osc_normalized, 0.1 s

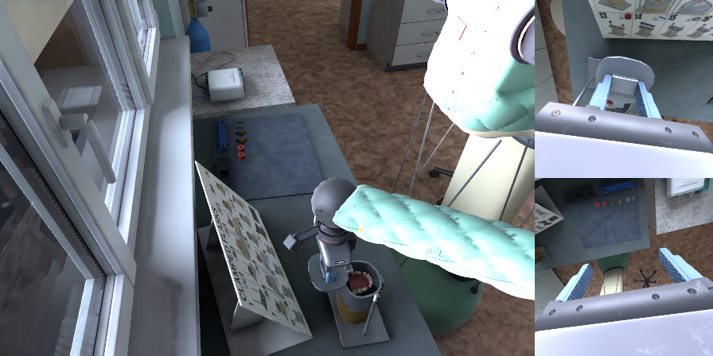R 634 -332 610, 0 0 -100, 0 -100 0, 110. L 621 414 187, 0 -1 -100, -4 -100 1, 40. Camera 792 831 882, -9 -72 -69, -99 17 -4

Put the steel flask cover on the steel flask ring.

[-0.003, -0.001, 0.001, 0.000, 0.000, 0.000, -1.00, -0.113, 0.012, -0.004, 0.000, 0.000, 0.000, 0.46]
